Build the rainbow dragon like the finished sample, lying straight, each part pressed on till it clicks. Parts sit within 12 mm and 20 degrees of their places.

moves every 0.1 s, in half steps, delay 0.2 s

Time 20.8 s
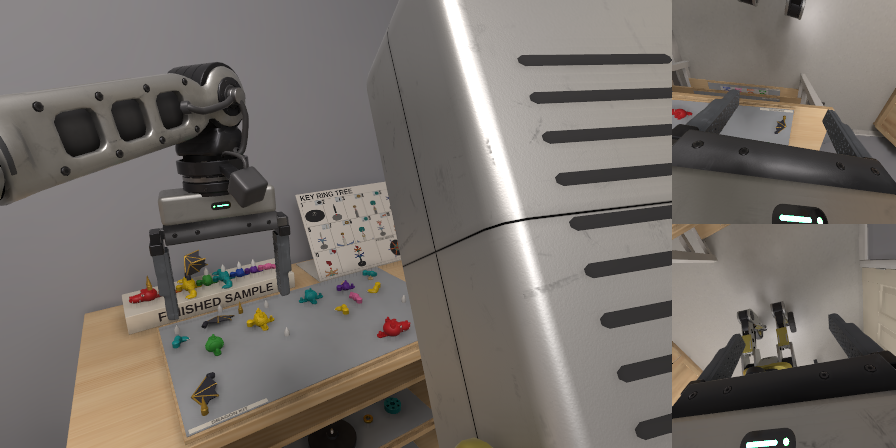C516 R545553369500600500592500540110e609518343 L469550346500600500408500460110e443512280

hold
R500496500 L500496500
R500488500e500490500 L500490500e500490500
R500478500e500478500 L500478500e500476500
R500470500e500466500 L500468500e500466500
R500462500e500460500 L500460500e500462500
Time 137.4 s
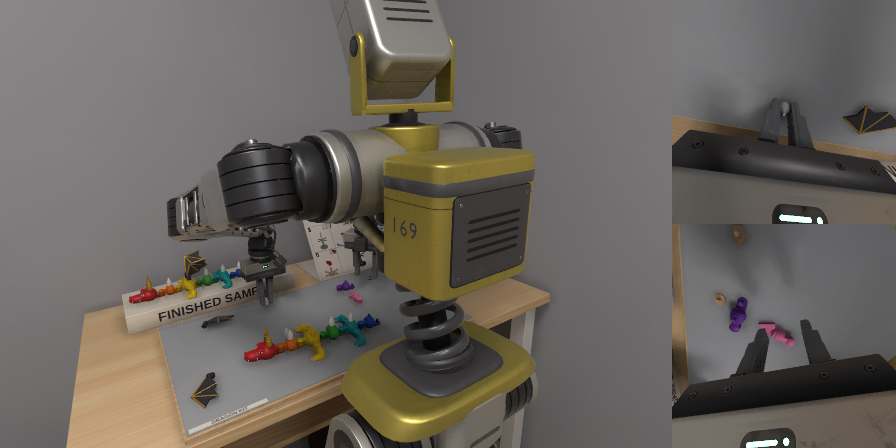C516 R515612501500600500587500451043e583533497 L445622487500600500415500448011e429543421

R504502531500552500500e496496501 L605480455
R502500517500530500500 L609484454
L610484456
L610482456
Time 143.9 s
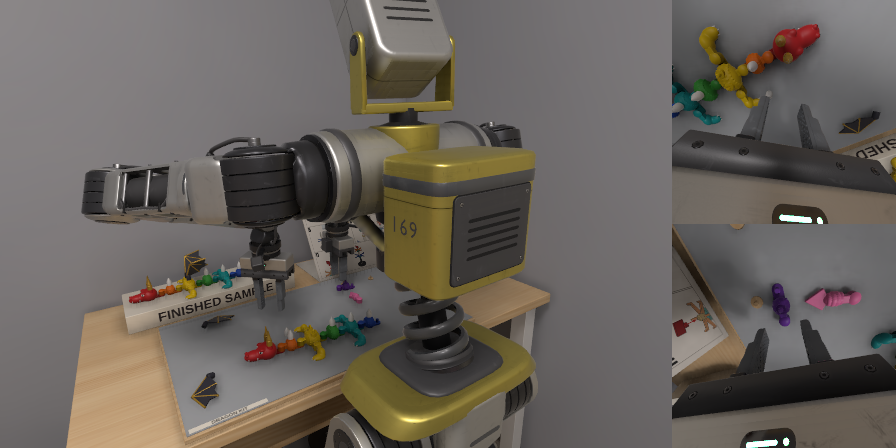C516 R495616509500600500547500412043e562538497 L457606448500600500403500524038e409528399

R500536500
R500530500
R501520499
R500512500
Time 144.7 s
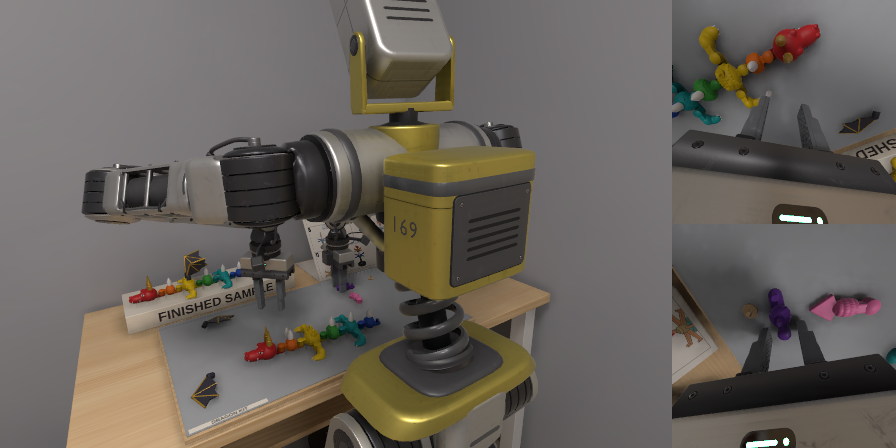C516 R495625509500600500547500412019e560543495 L457606448500600500403500523038e409528399

R501498501
R500484500
R502468493
R516456467
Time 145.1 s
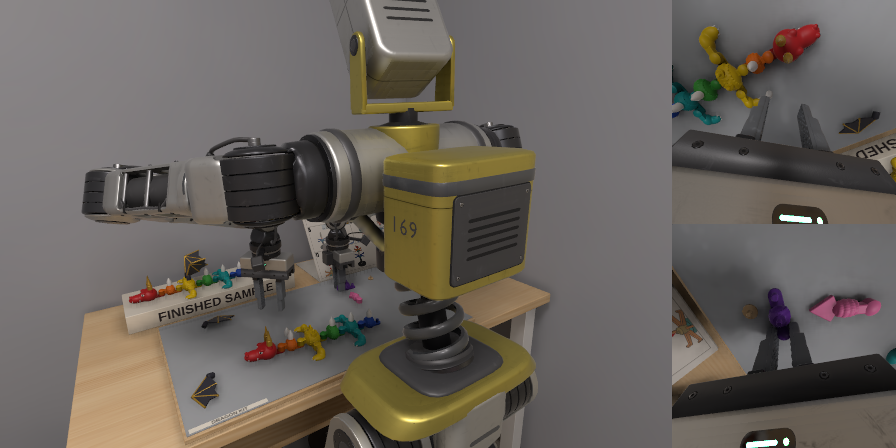C516 R495625509500600500547500412016e560543495 L457606448500600500403500523038e409528399

R534452438500502500500
R545462415
R550472402499504499500
R552478398
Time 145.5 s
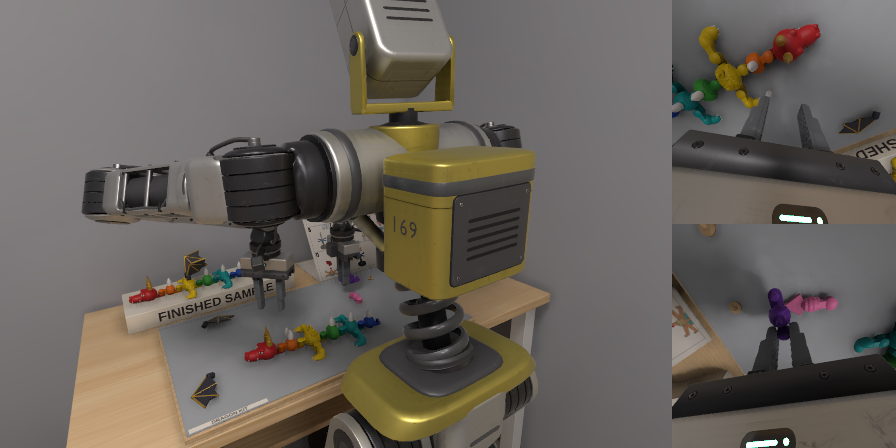C516 R500615500499600500546501411016e567538497 L457606448500600500403500523038e409528399

R552480396499504499500e534492499
R553484394e526496499
R551492401499502499500
R539514423499502499500
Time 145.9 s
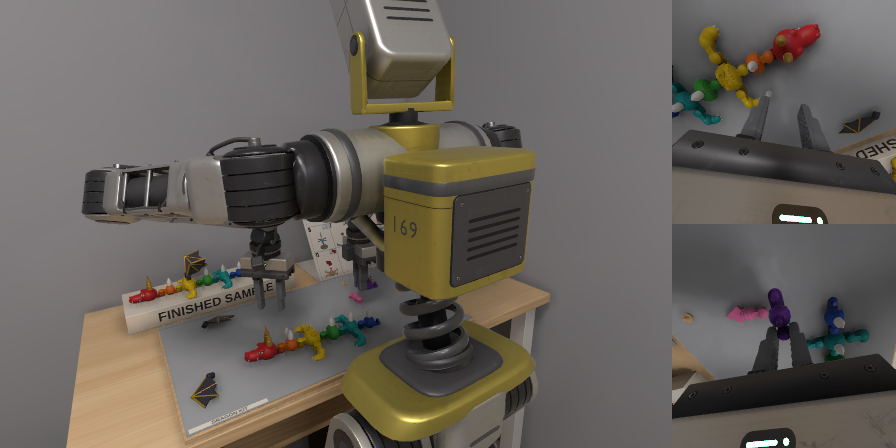C516 R511610477500600500544501410016e577536497 L457606448500600500403500523038e409528399

R524532449
R513542475
R503542492
R500534500
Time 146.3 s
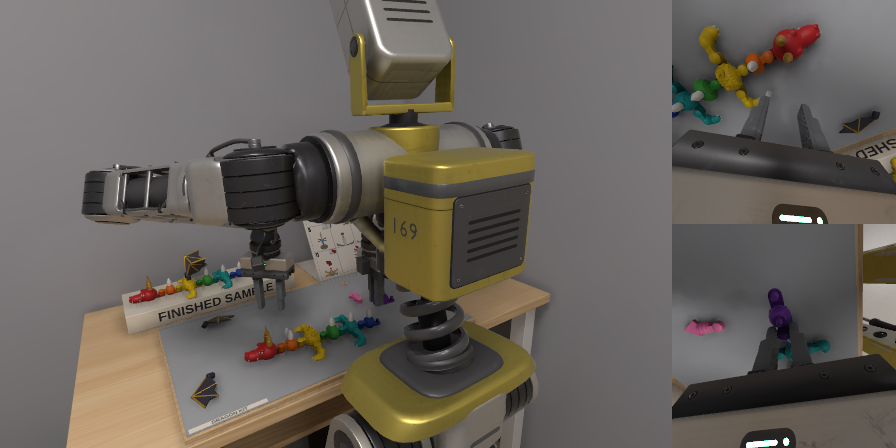C516 R519614462500600500543500410016e579540496 L457606448500600500403500523038e409529399

R500524500
R500512500
hold
hold
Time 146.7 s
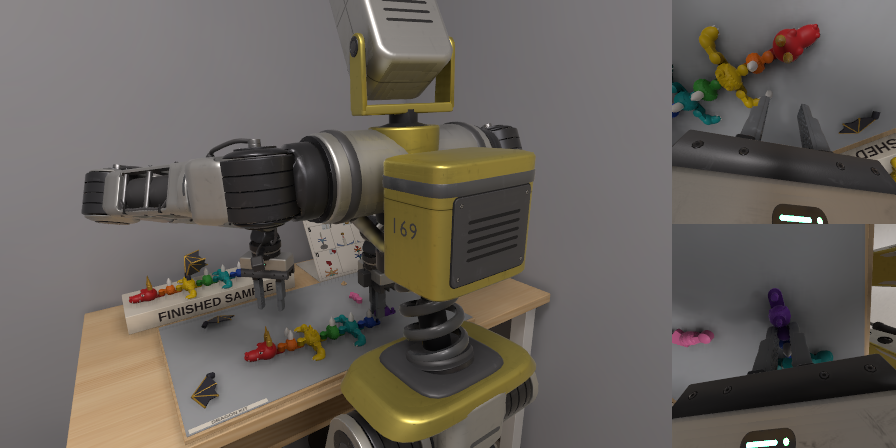C516 R519621462500600500543500410016e579544495 L457606448500600500403500523038e409529399

R500504500
R500510500
R500514500499500501500
R500514500
R500512500
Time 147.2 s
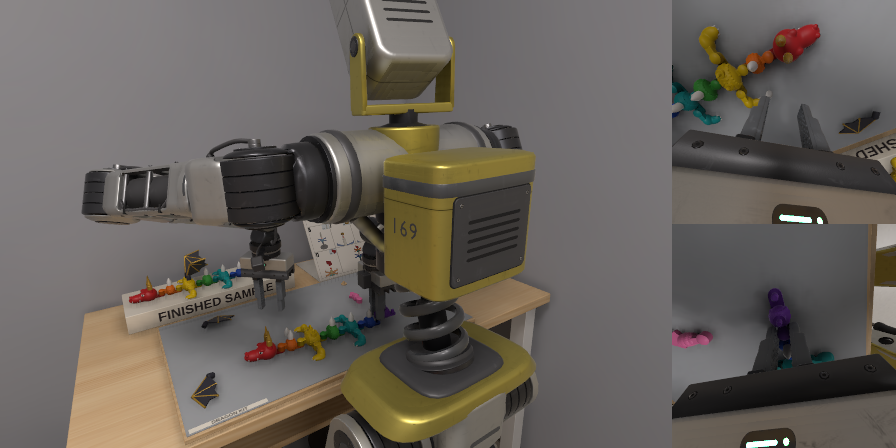C516 R519622462500600500543500410016e579545495 L457606448500600500403500523038e409529399

R500510500
R500510500
R500510500
R500516500
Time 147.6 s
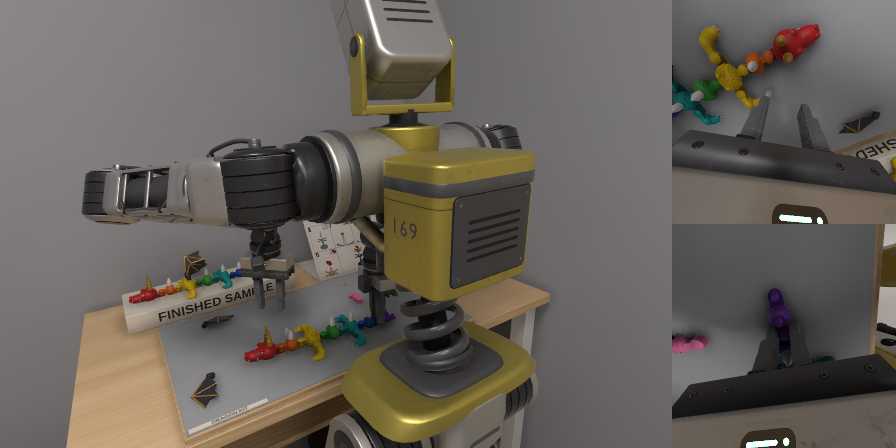C516 R519625462500600499543499410016e579546495 L457606448500600500403500523038e409529399

R500522500
R500526500
R500530500
R500532500
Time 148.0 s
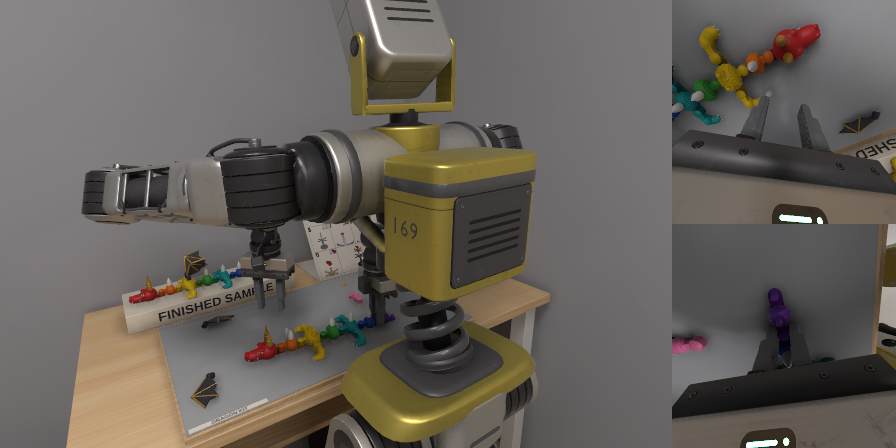C516 R519625462500600500543500410016e579546494 L457606447500600500403500523038e409528399

R500528500
R503516500
R503504500
R500494500
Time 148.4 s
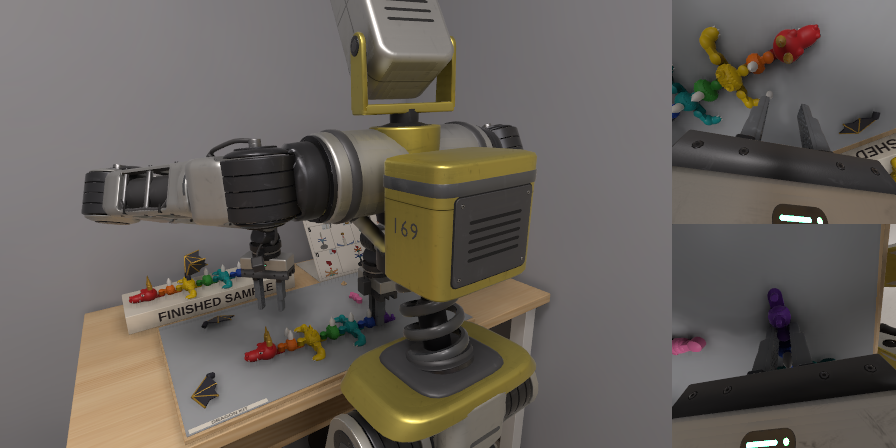C516 R519626462500600500543500410016e579547494 L457606447500600500403500523038e409529399

R500488500e496488504
R500488500
hold
hold
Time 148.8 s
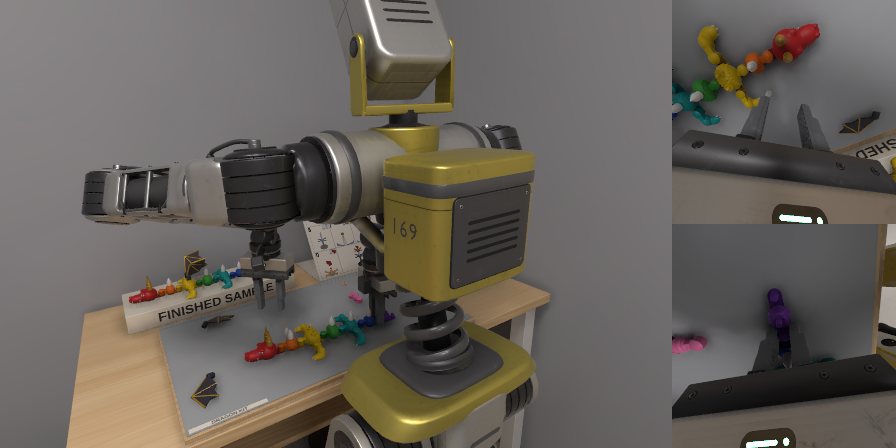C516 R519625462500600499543499410016e579546495 L457606448500600500403500523038e408529399

hold
R500508500
R500514500
R500512500
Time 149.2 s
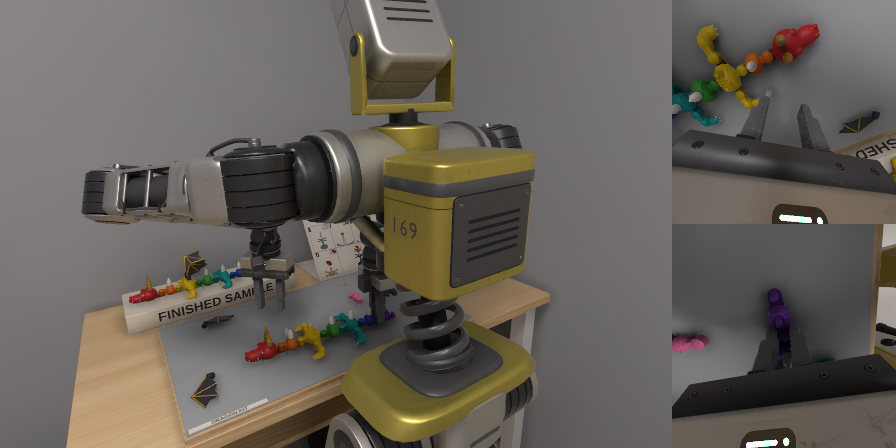C516 R519624462500600499543499410016e578545495 L457606448500600500403500523038e409528399

R500506500500500500527
hold
hold
hold
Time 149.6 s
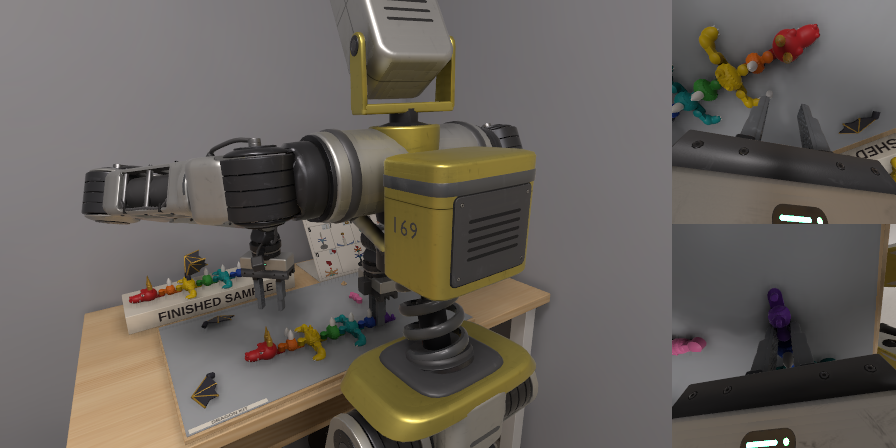C516 R519626462499600499543500410034e579546494 L457606448500600500403500523038e409528399

R501498499 L503502500
R500490500 L515516508
R500478500 L527532516
R500460500 L530536519
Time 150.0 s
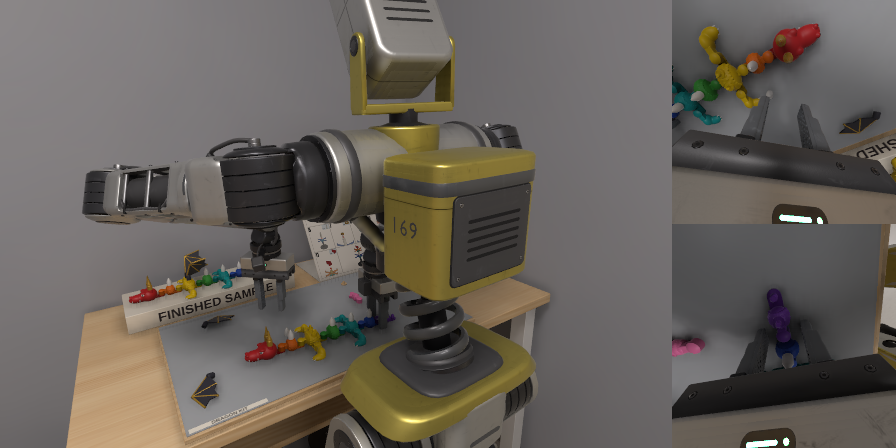C516 R519626462500600499543500410043e579546494 L457607448500600500403500523038e409529399

R501444504500498500500 L527530516
R513444521500482500500 L516516510
R527454540500462500500 L505506503
R541476562501444499500
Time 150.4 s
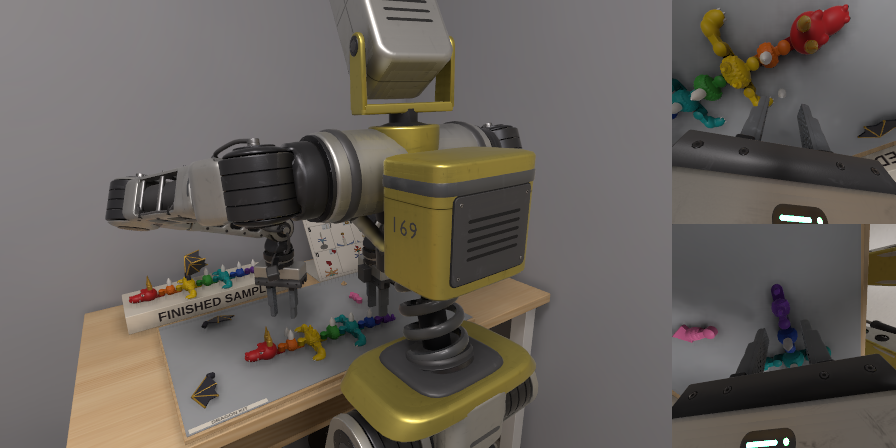C516 R519616462499600499545500411043e580542496 L464614451500600500403500523038e413533406

R549494577501430499500
R553500584500424500500
R556500584500422500500
R554500583500422500500e552470481
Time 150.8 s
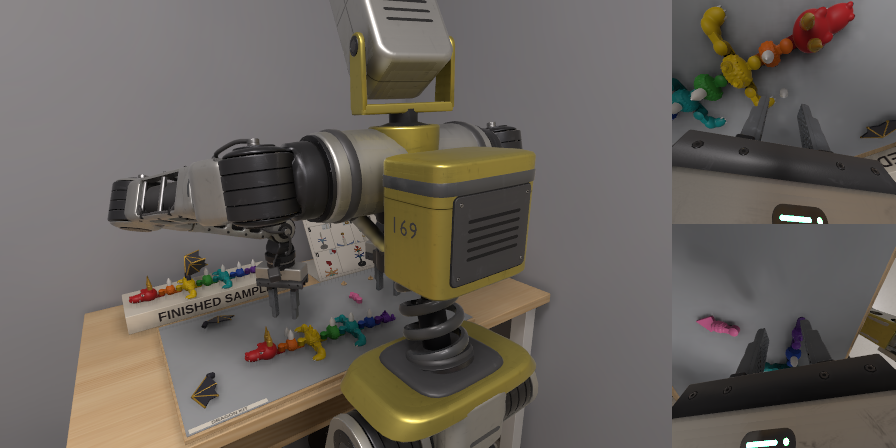C516 R529612477500600500580500440043e592533495 L464614452500600500403500523038e414534406

R553502584500422500500e542476481
R552500583503422500500e537484481
R551500575503426500500
R540500561500442500500
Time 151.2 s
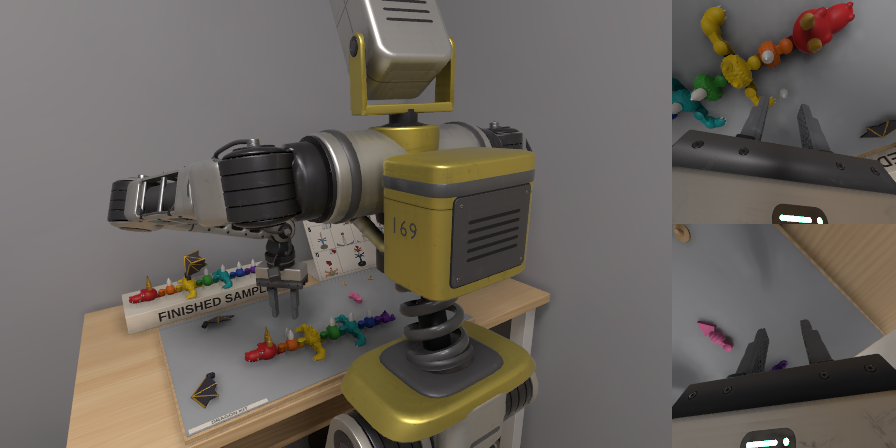C516 R541612496500600499600500494043e605527490 L464614452500600500403500523038e414534406

R528500544500458500500
R514500522501476499500
R504500507
hold
